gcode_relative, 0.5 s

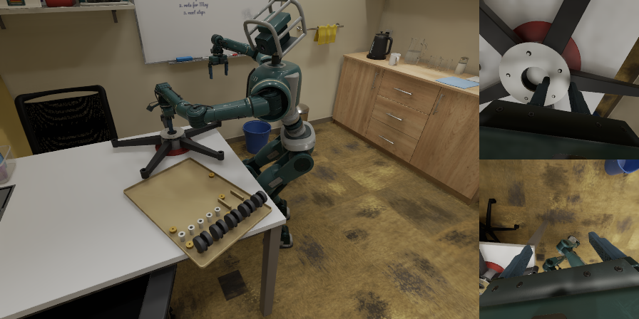R 368 -401 232, 1 0 -100, -70 -72 -1, 110. L 563 74 91, 0 -2 -100, 47 -88 1, 37. Base. Camera 84 1297 733, 8 -83 -56, -100 -9 -1

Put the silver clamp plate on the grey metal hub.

T2 G91 G1 X0.1 Y-0.1 Z-8.6 A0.0 B0.0 C0.0 S17.0
